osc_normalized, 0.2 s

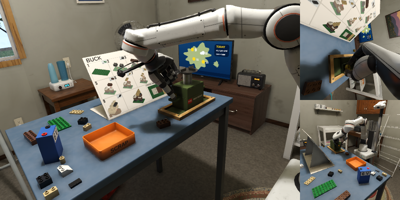R 604 91 98, -37 -35 -86, 70 -72 -1, 9, tips 22 44 177, 22 88 178, 9 62 104, -14 57 92, -30 56 83. Base. Camera 57 679 398, 71 -60 -37, -67 -74 -9

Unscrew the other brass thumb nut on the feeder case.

[-0.008, 0.003, -0.003, 0.005, -0.007, 0.399, 1.00, 0.000, 0.035, -0.013, 0.006, -0.035, -0.013, 0.000, 0.001, -0.012, 0.000, 0.000, -0.010, 0.003, 0.007, -0.010, 0.000, 0.000, 0.000]
